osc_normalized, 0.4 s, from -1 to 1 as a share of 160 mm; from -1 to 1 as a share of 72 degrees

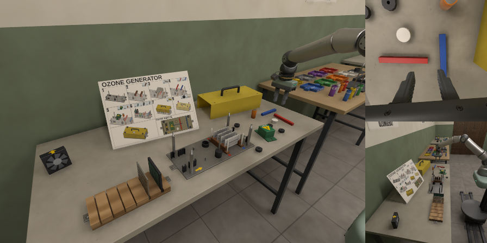R 641 -236 95, 0 0 -100, 100 -3 0, 38. Base. Camera 136 697 511, 74 -45 -51, -53 -85 -1

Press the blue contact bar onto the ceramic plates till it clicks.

[0.230, 0.006, -0.260, -0.004, 0.000, 0.000, 0.31, 0.000, 0.000, 0.000]
